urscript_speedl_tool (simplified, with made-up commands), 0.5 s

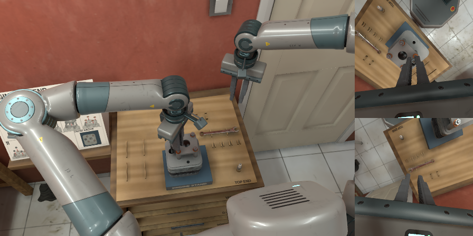R 180 732 614, 0 100 0, -91 0 41, 22. L -30 764 446, 0 100 1, -48 1 -88, 12. Base. Camera 1017, -3 81 59, 100 4 0

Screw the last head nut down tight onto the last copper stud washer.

right: speedl(in_tool([0.000, 0.000, 0.000, 0.00, 0.00, 0.00]), a=5)
right: rq_move(212)
left: speedl(in_tool([0.002, -0.001, 0.001, 0.01, 0.00, -0.01]), a=5)
left: rq_move(255)
set_base([0.000, 0.000, 0.000])
